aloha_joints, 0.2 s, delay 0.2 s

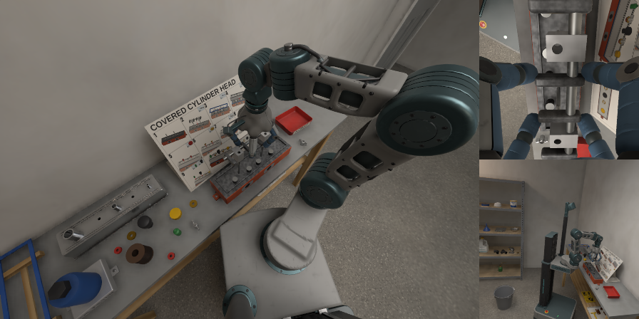R joints 45 -85 -15 123 0 72 54, 371 44 197, 0 0 -100, 97 -25 0, 73, tips 0 -45 156, 47 0 157, 0 47 157, -46 0 157. Torso joints 589. Base. Head -10 58. Camera 8 151 696, 52 -9 -85, -17 -99 0
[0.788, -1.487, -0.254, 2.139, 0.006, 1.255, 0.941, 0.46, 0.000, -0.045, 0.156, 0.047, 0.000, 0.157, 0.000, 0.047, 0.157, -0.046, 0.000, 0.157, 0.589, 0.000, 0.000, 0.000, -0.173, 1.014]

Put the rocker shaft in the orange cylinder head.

[0.792, -1.497, -0.240, 2.210, 0.005, 1.157, 0.940, 0.36, 0.000, -0.027, 0.151, 0.016, 0.000, 0.147, 0.001, 0.017, 0.147, -0.017, 0.000, 0.147, 0.589, 0.000, 0.000, 0.000, -0.173, 1.014]
